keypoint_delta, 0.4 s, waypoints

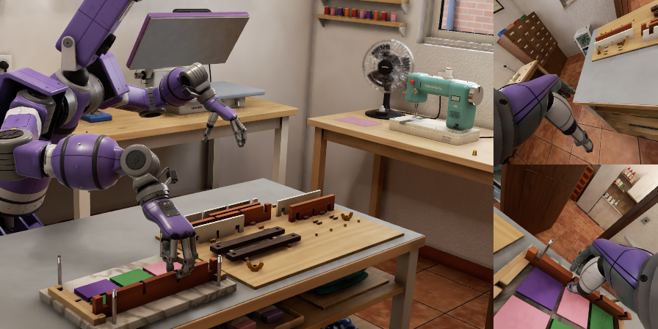R -112 582 1298, 0 100 -7, 70 -5 -71, 24, tips 15 27 125, 24 66 126, 6 66 126, -10 40 66. L -51 533 2161, 0 100 0, -98 0 21, 96, tips 15 12 123, 21 -106 124, 4 -106 125, -13 -107 122. Base. Camera 654, 1 27 96, 100 -4 0

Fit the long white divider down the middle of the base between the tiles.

R500489500497501503503501497t500500500i500500500m500500500r500500500 L500500500500501500500500500 B500500500
